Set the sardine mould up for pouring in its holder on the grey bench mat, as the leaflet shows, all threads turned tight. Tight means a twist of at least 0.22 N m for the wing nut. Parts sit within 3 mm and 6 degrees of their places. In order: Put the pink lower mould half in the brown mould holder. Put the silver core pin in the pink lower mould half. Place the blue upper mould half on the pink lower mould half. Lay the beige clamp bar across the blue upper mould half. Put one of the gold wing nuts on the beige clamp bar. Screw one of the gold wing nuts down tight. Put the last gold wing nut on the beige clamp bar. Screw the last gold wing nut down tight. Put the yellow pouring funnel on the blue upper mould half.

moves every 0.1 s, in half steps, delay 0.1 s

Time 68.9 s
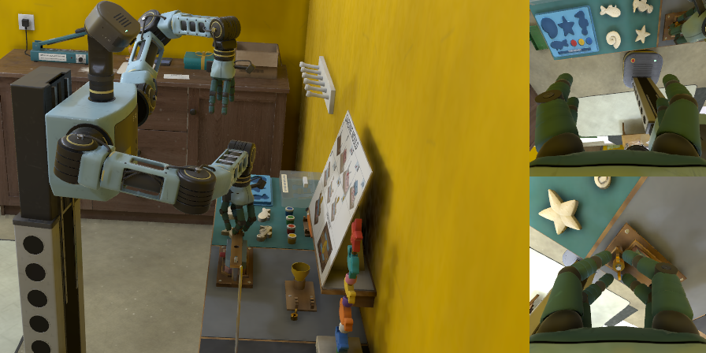C524 R493734690500600500565500424011t518486631i519513631m481513631r481487631e468674618 L476663747500600500489500401112t519566631i519434631m481434631r481566631e419622796

Rt500504500i500495500m500495500r500505500
Rt500504500i500495500m500501500r500505500
Rt500504501i500495500m500501500r500505500
Rt500504501i500499500r500504500
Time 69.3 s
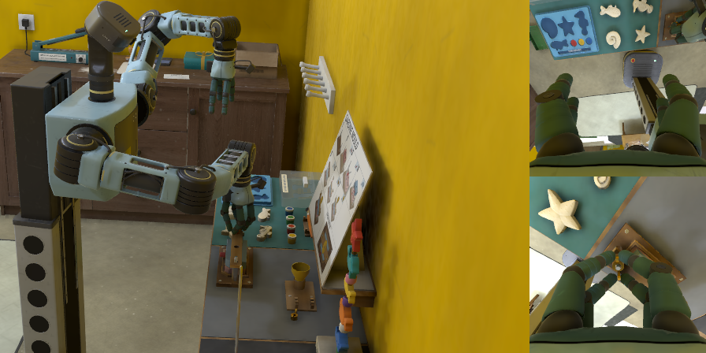C524 R493734690500600500565500424001t518491631i519508632m481512631r481493631e468674618 L476663747500600500489500401112t519566631i519434631m481434631r481566631e419622796

Rt500509495i500484491m500483492r500515492
Rt500518488i500469479m500468481r500528481
Rt500525482i500460467m500460470r500536469
Ri500462469
R497498499500514500500m500462471r500535470
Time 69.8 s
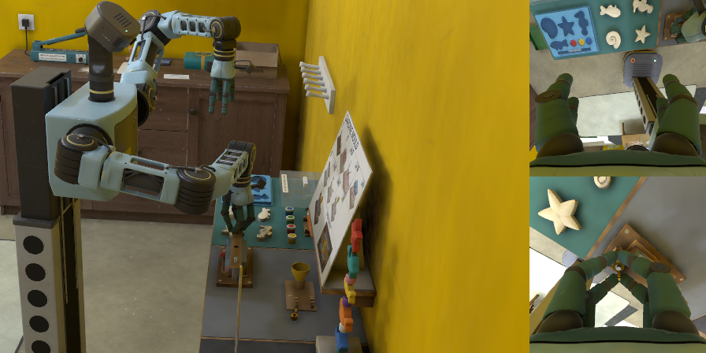C524 R493734690500600500565500424000t518493630i519506631m481509630r481496630e468674618 L476663747500600500489500401112t519566631i519434631m481434631r481566631e419622796

R499496498500538500500r500535471
R499496498502572499500
R499498498502604499500
R499498498502626499500
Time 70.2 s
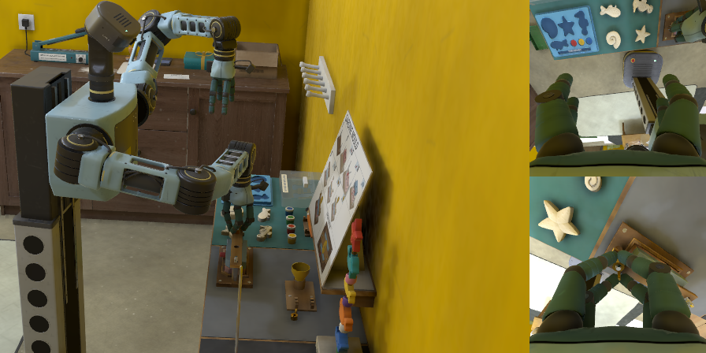C524 R493734690500600500549500413000t518493630i519506630m481509631r481496630e468675618 L476663747500600500489500401112t519566631i519434631m481434631r481566631e419622796

R499498498500636500500e497516502
R499498498500640500500
R499498498500640500500
R499498498500642500500
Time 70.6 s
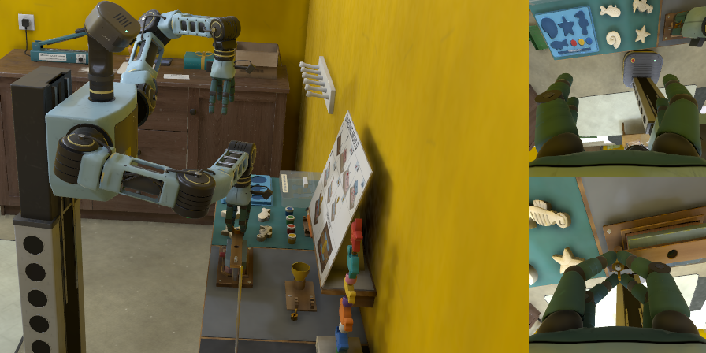C524 R493734690500600500475500403000t518492630i519506630m481509631r481496630e467677618 L476663747500600500489500401112t519566631i519434631m481434631r481566631e419622796

R501498497500642500500
R501498497500630500500
R499498496500608500500e495520503
R498498497499574498500t501525484i500464471r500534472
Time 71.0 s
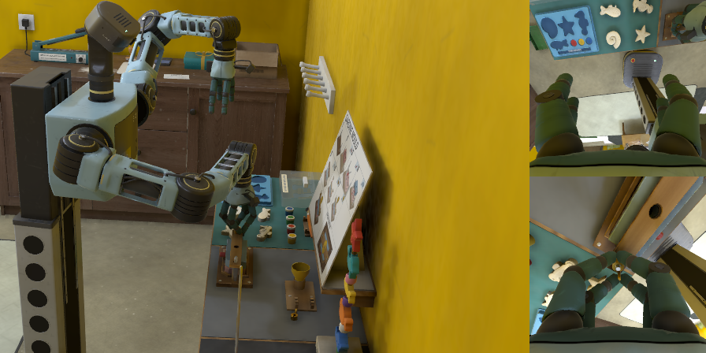C524 R494734690500600500417500445000t518492630i519505630m481509631r481496630e466680618 L476663747500600500489500401112t519566631i519434631m481434631r481566631e419622796

R498498497499542498500
Ri500467473r500532473
hold
Ri500468474m500459469r500531475
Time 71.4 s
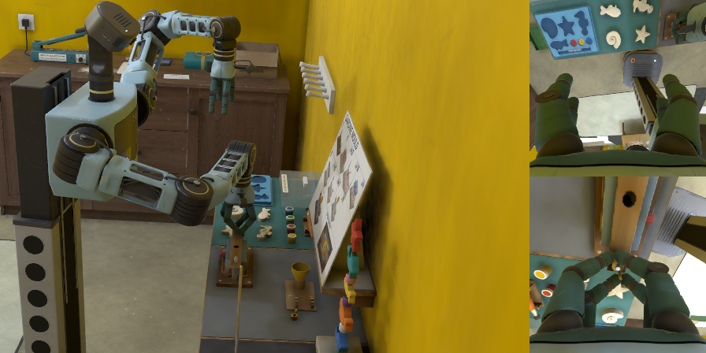C524 R494734690500600500401500483000t518490630i519503630m481511631r481498629e466682618 L476663747500600500489500401112t519566631i519434631m481434631r481566631e419622796

hold
Rt501521488i500474482m500467479r500524483
R499496496t500508497i500490495m500488495r500509495
R499494496t500499500i500501500m500501500r500499500
Rt500497500i500503500m500503500r500497500
R499488496500500500500t500495500i500505500m500504500r500495500
R502472489502490499500t501488500i500517500m500510499r500482500
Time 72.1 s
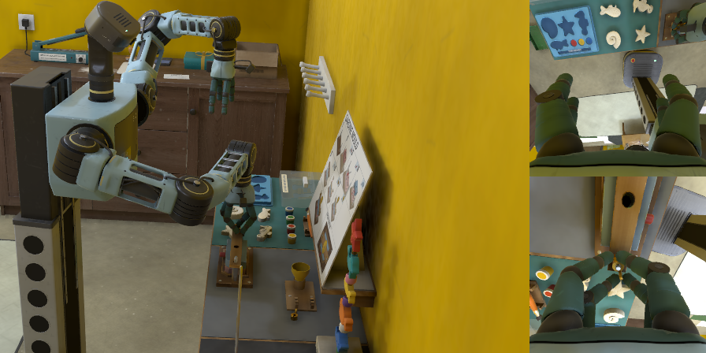C524 R494734690500600500401500484002t517487631i519506630m481515632r481496630e466682618 L476663747500600500489500401112t519566631i519434631m481434631r481566631e419622796

R509458474502476499500t501490500m500510499r500483501
R523456444501448497500t501495500i500511500m500505499
R536464413499420496500i500505500m500501500
R545478391497396495500t500501500m500499500
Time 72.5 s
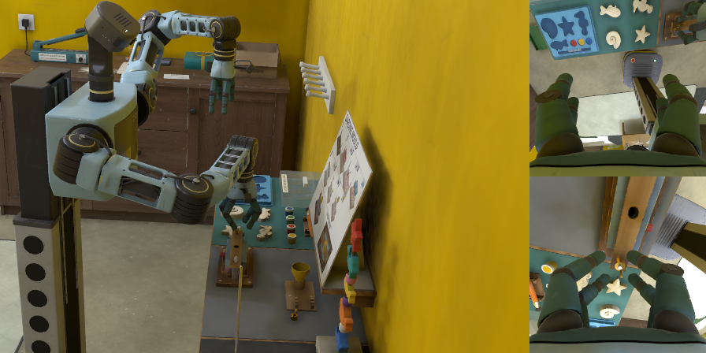C524 R496728686501600501404501472027t518477631i519520630m481523631r481480631e466679615 L476663747500600500489500401112t519566631i519434631m481434631r481566631e419622796

R550490380496386493500
R552496376494382492500
R554498375494380492500
R554498375493380493500
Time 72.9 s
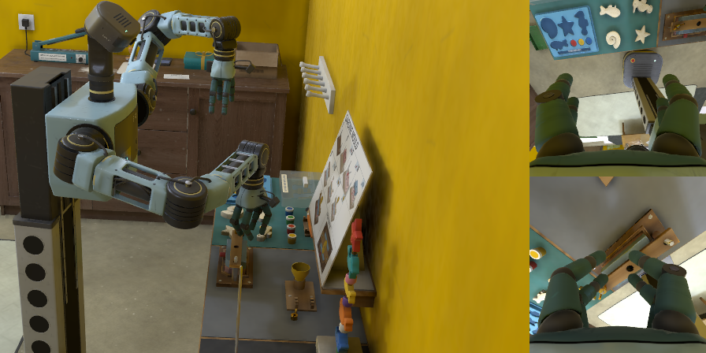C524 R504726667504600501440503420028t519478631i519522631m481523631r481478631e464674600 L476663747500600500489500401112t519566631i519434631m481434631r481566631e419622796

R554500375490380492500
R552500376490380492500
R552500376488380493500
R554498375487380492500
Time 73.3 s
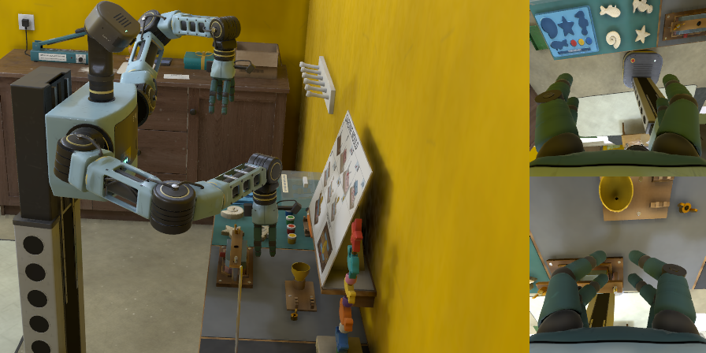C524 R514726645508600501507500400028t518478631i519522631m481523631r481478631e458671588 L476663747500600500489500401112t519566631i519434631m481434631r481566631e419622796

R553500378487380492500
R552506383486386493500
R547514394486396493500
R538528419488420493500
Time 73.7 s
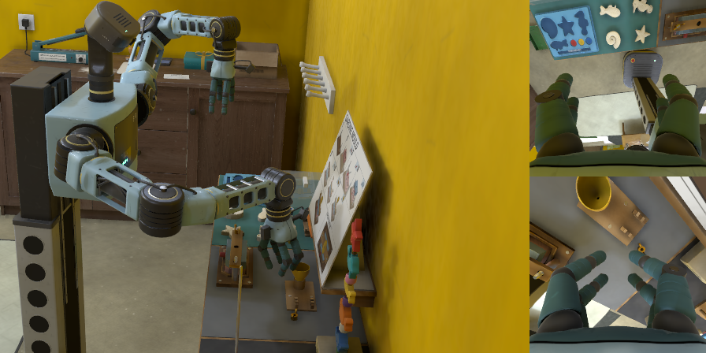C524 R524726624512599501570492429028t518478631i519522631m481523631r481478631e454670581 L476663747500600500489500401112t519566631i519434631m481434631r481566631e419622796

R525534447492448496500
R514528474496474498500
hold
hold
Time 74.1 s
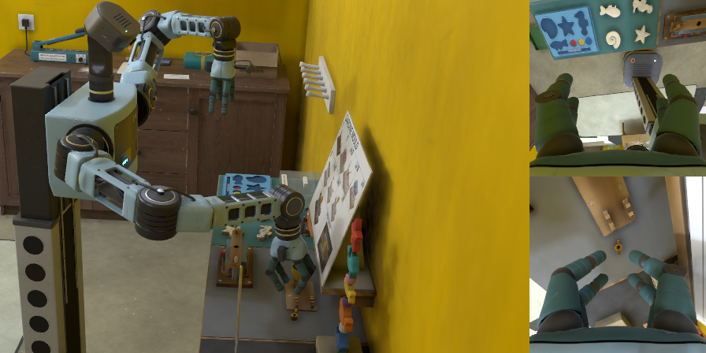C524 R529731613514599501591488460028t518478631i519522631m481522631r481478631e453671579 L476663747500600500489500401112t519566631i519434631m481434631r481566631e419622796

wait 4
R498498501
hold
hold
hold
R500526500500494500500t500502499i500496499m500495499r500504499
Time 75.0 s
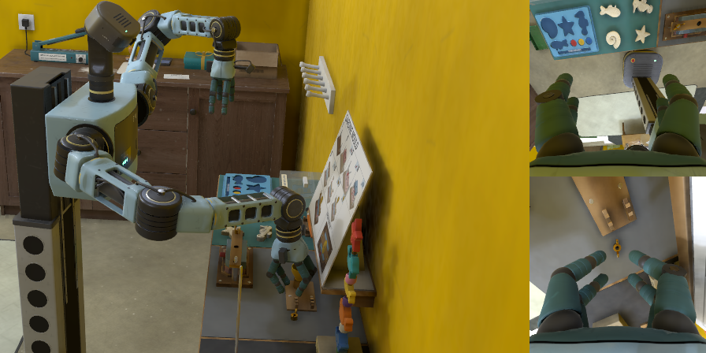C524 R530732613514599501591487461028t518478631i519522631m481522631r481478631e453671580 L476663747500600500489500401112t519566631i519434631m481434631r481566631e419622796

R503554501500490500500t500512496i500482494m500482494r500518494
R507578500499490498500t500505499i500493498m500492498r500507498
R510584501499494498500t500513496i500480492m500480492r500520492
R510572501t500495502i500508503m500508503r500492503
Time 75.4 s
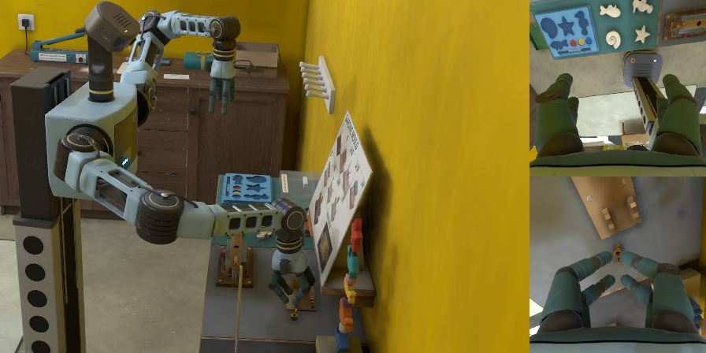C524 R531741613514599501593487465010t518485629i519511628m481511628r481488628e454674581 L476663747500600500489500401112t519566631i519434631m481434631r481566631e419622796

R506556501t500494503i500510504r500490504
R502532499
hold
hold
